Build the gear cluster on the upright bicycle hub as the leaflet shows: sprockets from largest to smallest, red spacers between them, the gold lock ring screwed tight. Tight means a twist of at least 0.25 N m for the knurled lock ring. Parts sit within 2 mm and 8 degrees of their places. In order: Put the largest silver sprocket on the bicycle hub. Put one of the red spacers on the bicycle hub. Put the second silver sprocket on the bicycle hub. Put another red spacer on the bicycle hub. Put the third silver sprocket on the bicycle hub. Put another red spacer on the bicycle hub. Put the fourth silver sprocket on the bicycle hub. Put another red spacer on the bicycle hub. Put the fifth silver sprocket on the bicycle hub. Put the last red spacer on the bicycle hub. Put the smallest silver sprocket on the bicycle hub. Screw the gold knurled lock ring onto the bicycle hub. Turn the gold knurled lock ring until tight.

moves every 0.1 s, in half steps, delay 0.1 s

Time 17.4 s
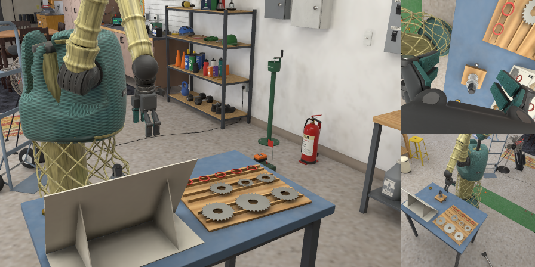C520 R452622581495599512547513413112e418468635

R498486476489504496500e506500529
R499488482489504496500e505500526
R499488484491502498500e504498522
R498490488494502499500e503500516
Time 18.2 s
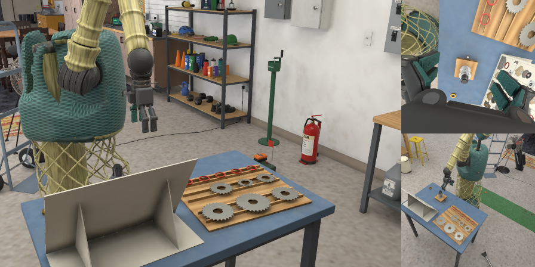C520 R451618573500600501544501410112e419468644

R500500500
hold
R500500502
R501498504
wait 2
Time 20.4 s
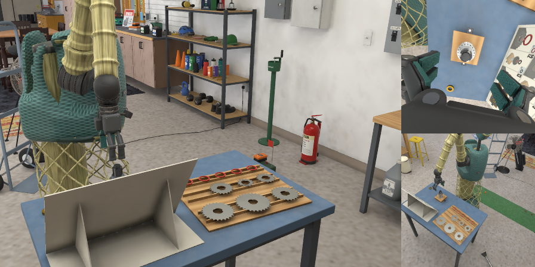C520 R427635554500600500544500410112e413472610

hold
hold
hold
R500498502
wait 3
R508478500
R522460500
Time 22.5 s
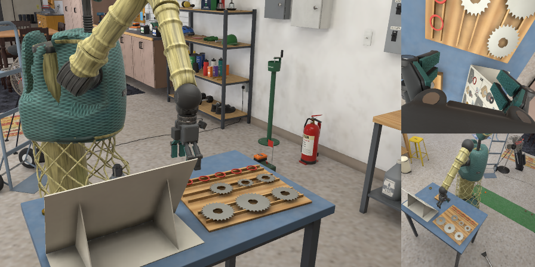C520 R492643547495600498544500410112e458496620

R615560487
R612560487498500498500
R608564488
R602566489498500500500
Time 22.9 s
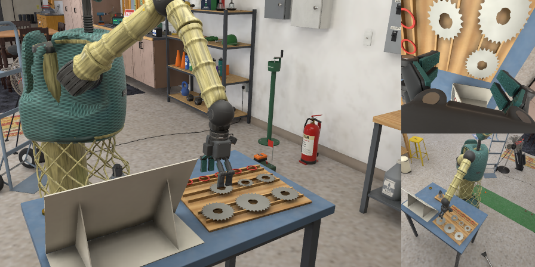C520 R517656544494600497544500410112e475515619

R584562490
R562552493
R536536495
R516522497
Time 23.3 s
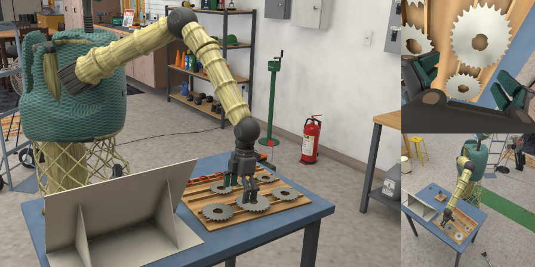C520 R536670542492600497544501410112e485533617

R506512497
R500506498
R498502500
hold
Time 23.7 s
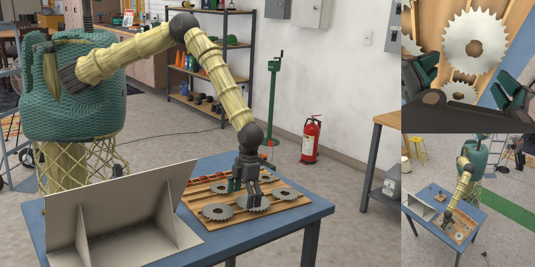C520 R539673542493600497544500410112e487537616

hold
R496502499
R491506496
R487512494
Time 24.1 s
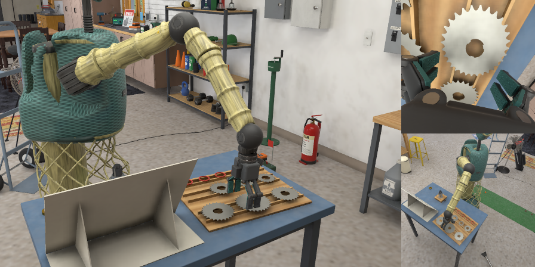C520 R538674541494600497544500410112e487536616

R487514496
R491516498
R493516497
R496514499
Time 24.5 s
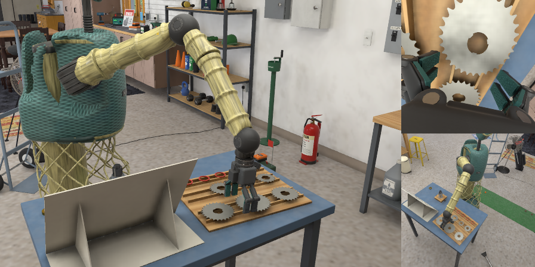C520 R536677540494600497544500410112e487537614

R500510500
R503506504
R505502503
R505500503
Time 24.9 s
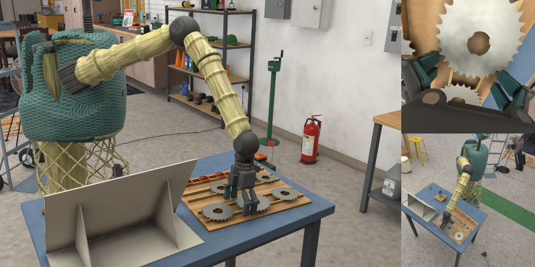C520 R536680540494600497544500410112e487539613

hold
R500498502
R500498502500500498488
hold
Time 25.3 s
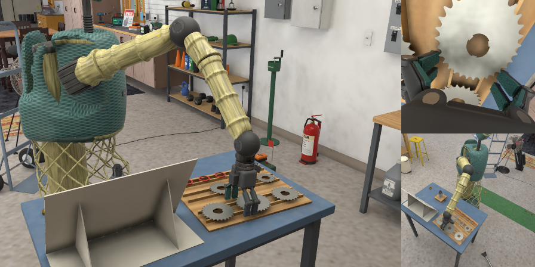C520 R536680541494600497544500410112e487540613

hold
hold
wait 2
R500492502497500507500
R502484502493500516500
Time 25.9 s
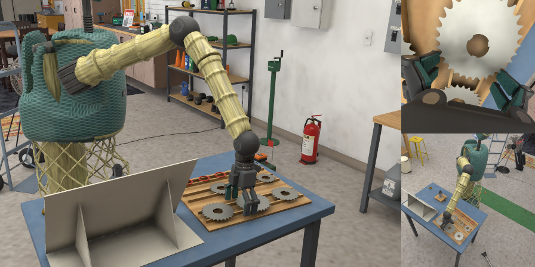C520 R536680541494600497544499410110e487539613

R503476504490500522500
R503472504488500525500
R505470503487500527500
R507468503485500529500
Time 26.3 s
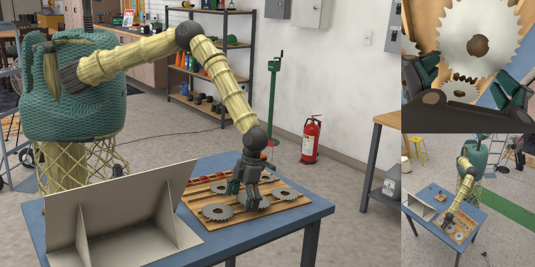C520 R537675541480597490544500410110e492545623

R509466506485500529500
R510464508485500529500
R507458507487500527500
R501450506490500522500
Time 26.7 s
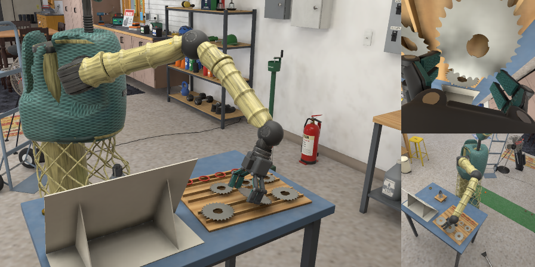C520 R538668542459589480544500410110e497554634

R476438504494498511500
R450428503497494505500
R430430505500490500500
R420442507500488500500
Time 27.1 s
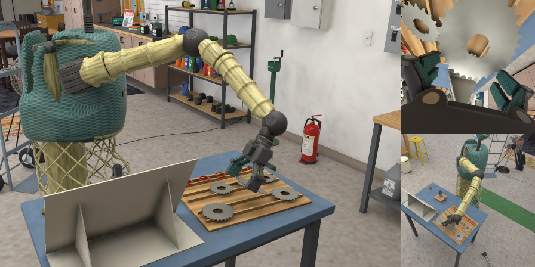C520 R534655542451583474546500411110e496550641

R416452506500486500500
R411460504500484500500
R409464505500484500500
R407466505500484500500
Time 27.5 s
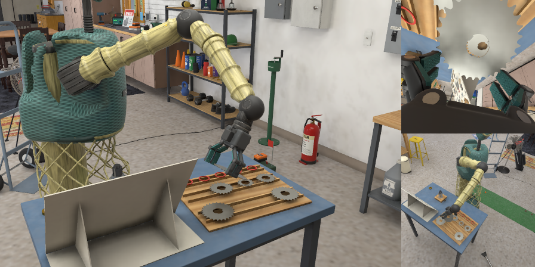C520 R515645543454583469556499417110e490533650

R407470505500482500500
R405474505500482502500e461438521
R405476505498482502500e461440518
R405478505500482500500e460444516
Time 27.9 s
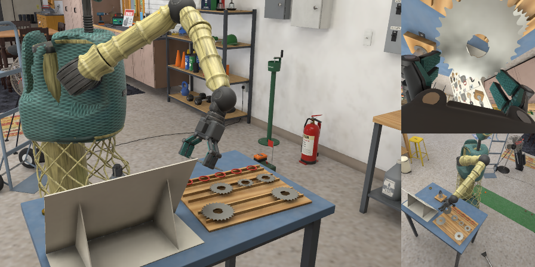C520 R495638544459583462567499425110e482519657

R405482505500482500500e459446512
R405484505500482500500
R405486505500482500500
R403488506500482500500
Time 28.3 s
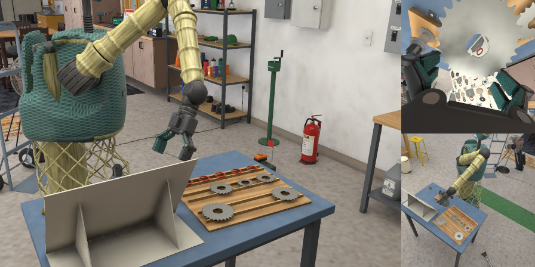C520 R474634545465583456577499436110e473507659

R404490508500484500500
R403492506500486500500
R405496505500488500500
R405498505500488500500
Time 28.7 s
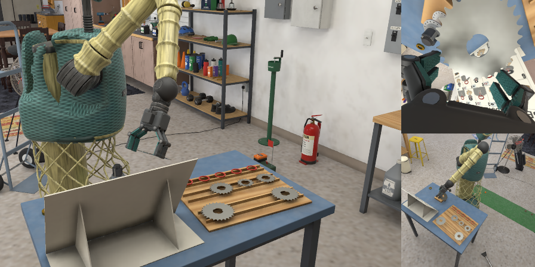C520 R452632546472583452585498447110e464497657

R407504505500490500500
R413510504500494502500
R428516505
R446520504
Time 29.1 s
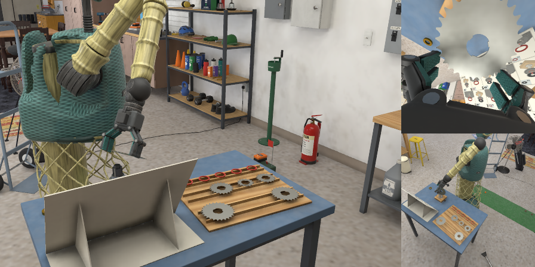C520 R432633547476583450588498453110e457491650

R466520502
R484516501500500500500
R494510503
R498506502
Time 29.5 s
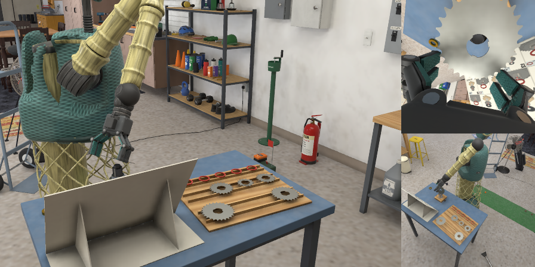C520 R423637547475583450589498454110e459492644

hold
hold
hold
R498504500511500494500
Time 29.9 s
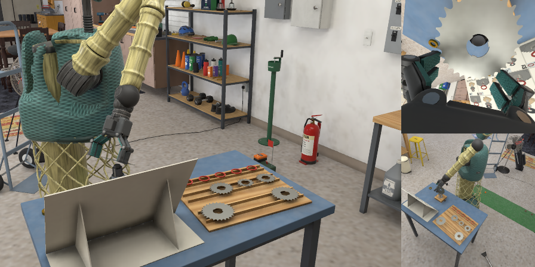C520 R423638547475583450589498453110e460493644

R497512496520500488500
R493518493526500485500
R495520495528500485500
R500520498530500484500
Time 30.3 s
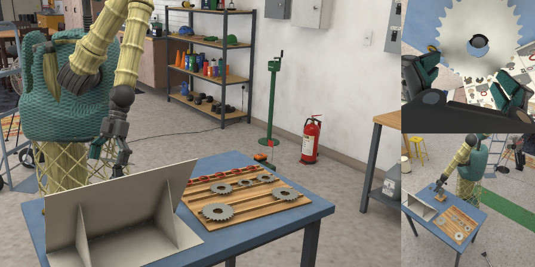C520 R423641547481590460588498453110e446484628

R500520500528500485500
R498520498526500485500
R498520498526500485500e383494396
R500518500520500488500e403502414
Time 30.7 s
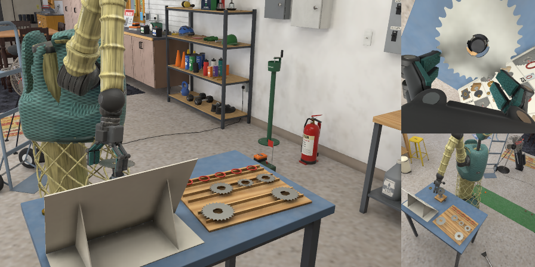C520 R423646546491598480588498453110e421478603

R500514502515500491500
R501508504509500494500
R500504502506500497500
hold
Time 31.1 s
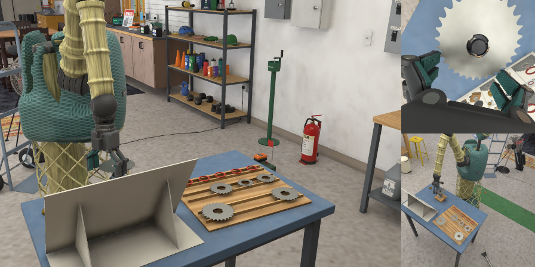C520 R423649546499600492588498453110e405479589

hold
hold
hold
hold
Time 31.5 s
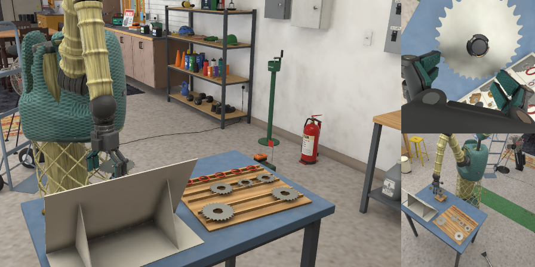C520 R423650546499600493588498453110e404479588

R504502499
R504504499
R502504502
R499502504500500500500
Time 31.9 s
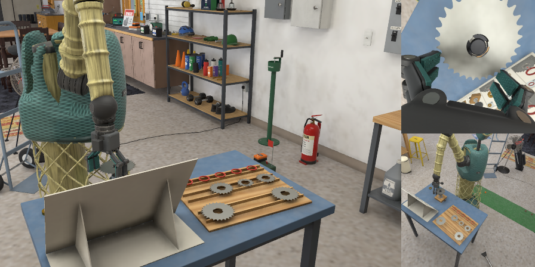C520 R423650546499600493588498453110e405479587

R495500505
hold
R496500499
R497500496
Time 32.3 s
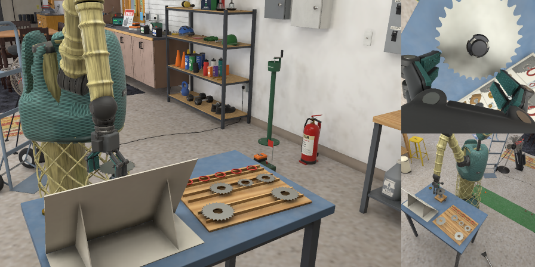C520 R423651547499600493588498453110e405480587

R500500498
R502500500
R504500499
R504502501
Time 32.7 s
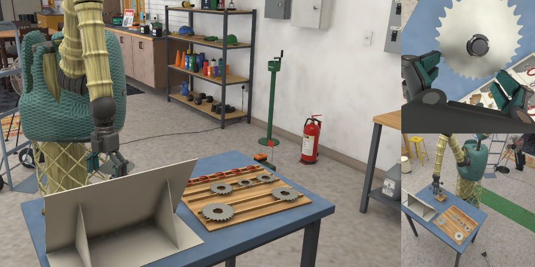C520 R423651546499600494588498453110e405480586

R500504502
R498504502
R498506502
R498508502
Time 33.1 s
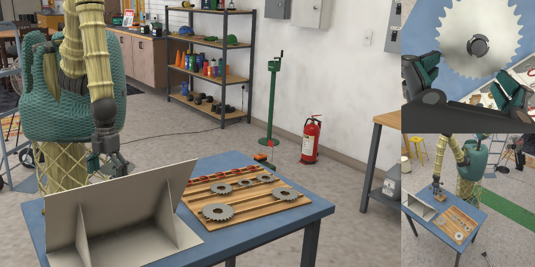C520 R423652546499600493588498453110e406480586

R500508502
R500508502
R500506500
R500506500
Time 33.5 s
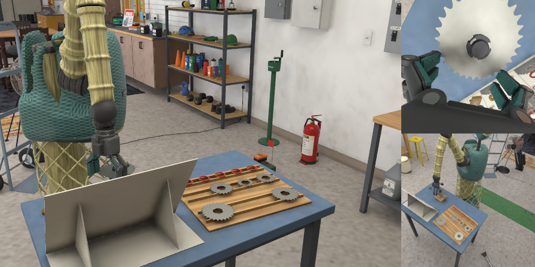C520 R423654546499600493588498453110e408482584

R500508502
R500508502
R500508502
R498508502
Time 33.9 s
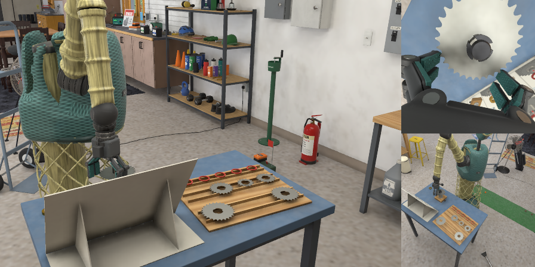C520 R423656546499600493588498453110e409483583

R498508502
hold
R500500500
hold
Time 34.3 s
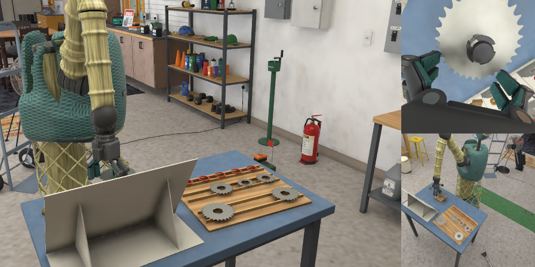C520 R423658546499600493588498453110e410485581

hold
R500500502500500500510
hold
R500498502
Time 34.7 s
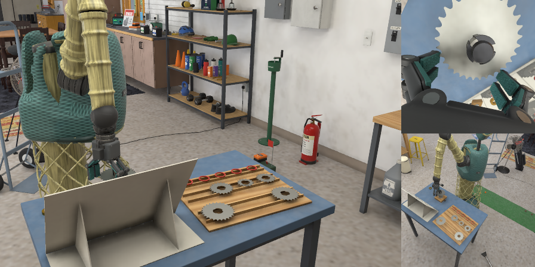C520 R423658546499600493588498453112e410485581

hold
R498494500
R500476500
R503454504
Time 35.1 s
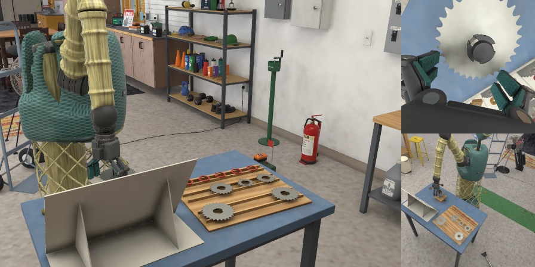C520 R423657546499600493588498453112e409484581

R512434512500502500500
R530428521500504500500
R566454537500514500500
R597488553502522500500
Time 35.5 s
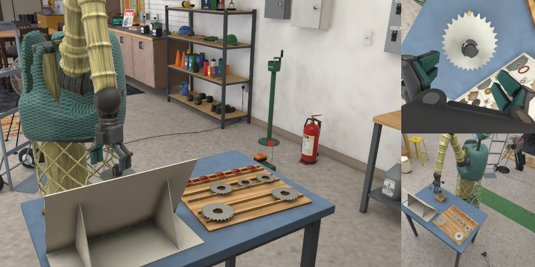C520 R428643549499600493587497450112e405476594

R611516559504528499500
R609530561506534497500e584524525
R605536562505536495500e583530519
R603540560505534495460e583536521
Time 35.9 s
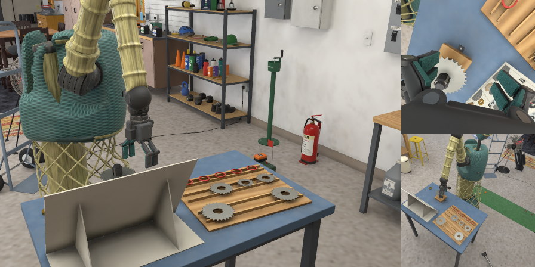C520 R451647562498600495573498431112e423478605

R603548560506534497460e583542519
R602554556504534497460e583546517
R595558553503530495469e580550514
R586558549503524495500e573552511
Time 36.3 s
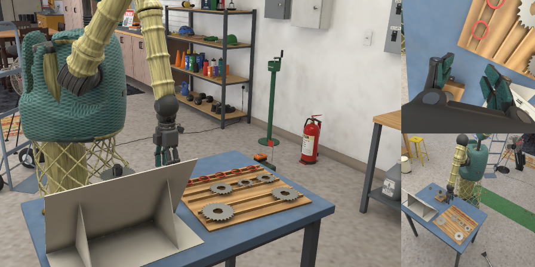C520 R473658575498600498552500415064e444487612

R569556540503516495500
R550550529
R529538515
R511524506
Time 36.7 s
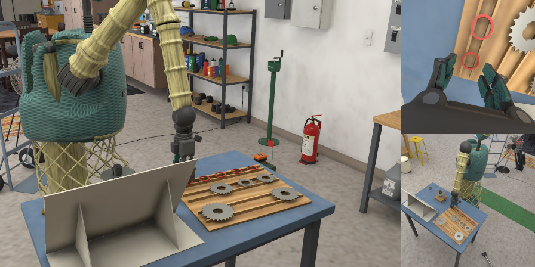C520 R487669583499600500544500410058e458498614

R505514503
hold
R500502500500500500500
hold
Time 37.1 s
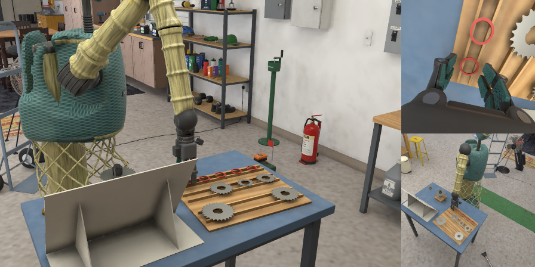C520 R488672583500600500544500410058e460500613

hold
hold
R500504500
R504510501
R504512501
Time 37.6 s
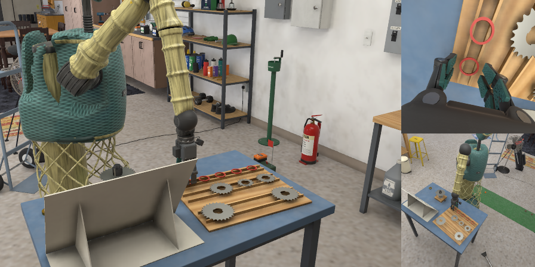C520 R488673583500600500544500410058e461501613

R502508500
R500504500
R498504500
hold
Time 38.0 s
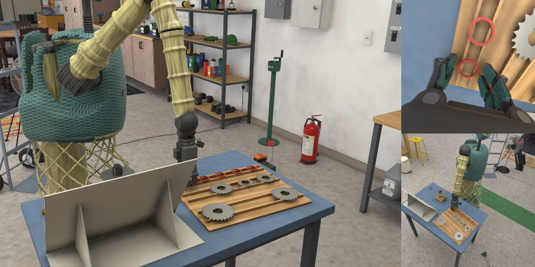C520 R489674583500600500544500410058e462502612

R500500502
hold
R500498502500500500472
hold
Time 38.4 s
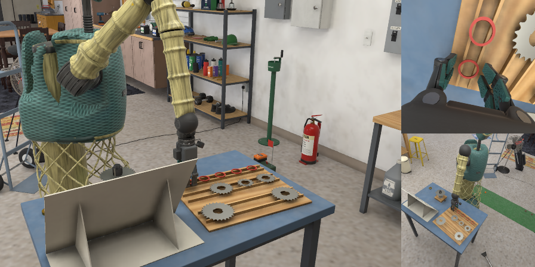C520 R489675583500600500544500410058e462503612

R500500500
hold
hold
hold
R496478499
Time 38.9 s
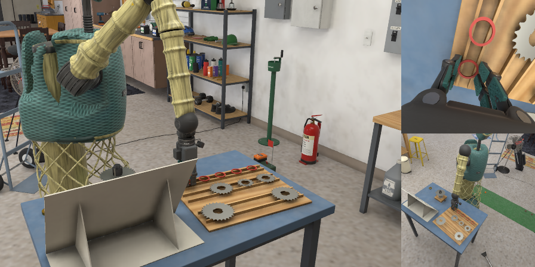C520 R489675583500600500544500410040e462503612

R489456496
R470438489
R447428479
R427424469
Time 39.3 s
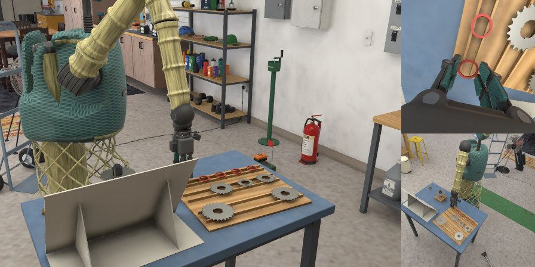C520 R484664581500600500544500410041e456496614

R411428462
R403434459e411444490
R397440458
R394448457
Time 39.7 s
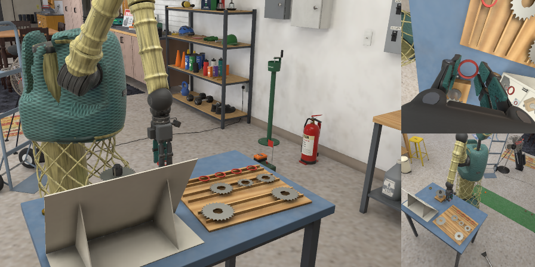C520 R464649573501600500544500410040e437482612

R394456455
R394464455
R396474456
R412492464
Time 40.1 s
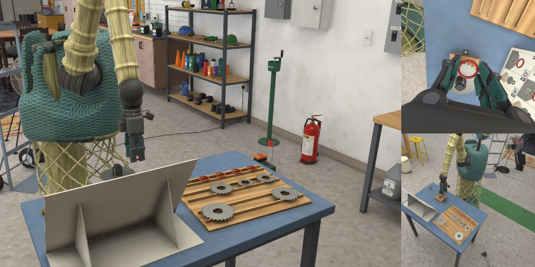C520 R441640563501600501544500410040e417474609

R434510472
R462518483
R484516493
R496512499
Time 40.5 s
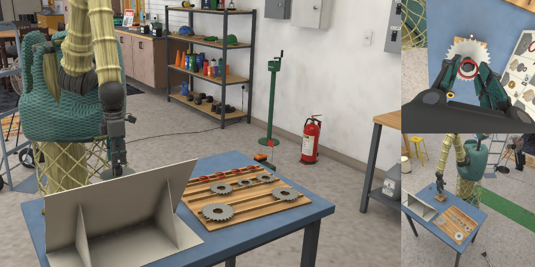C520 R429642558500600501544500410040e409473603

hold
R500502500
hold
hold
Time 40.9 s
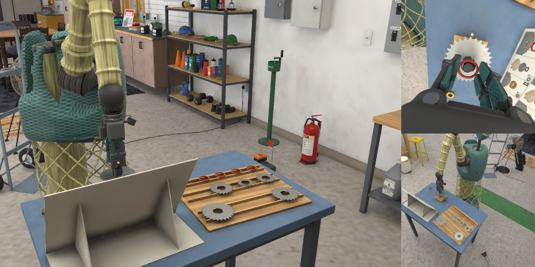C520 R429643557500600500544500410040e410474601

hold
R500502502
R500506502
R500508500
R500508500
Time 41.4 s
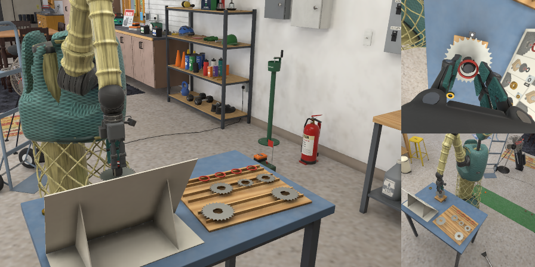C520 R429644558500600500544500410040e410475600

R500508500
R502508500
R502508500
R502506502
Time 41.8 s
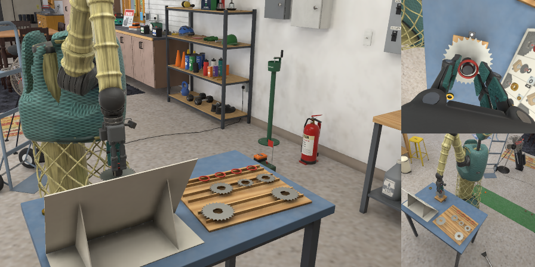C520 R429646557500600500544500410040e411476598

R501502504
R499502506
R497502505
R496502501
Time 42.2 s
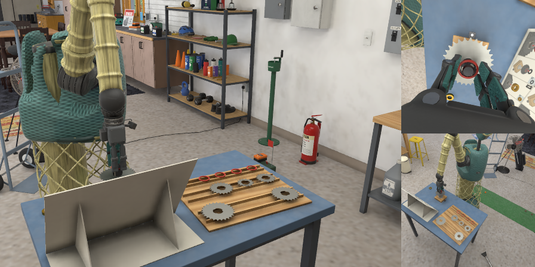C520 R429646558500600500544500410040e412476598

R496502499
hold
R500500498
R502500498
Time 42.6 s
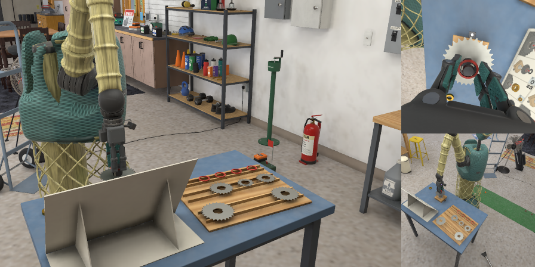C520 R429647558500600500544500410040e411476597

hold
R500502500
R498506502
R498508502
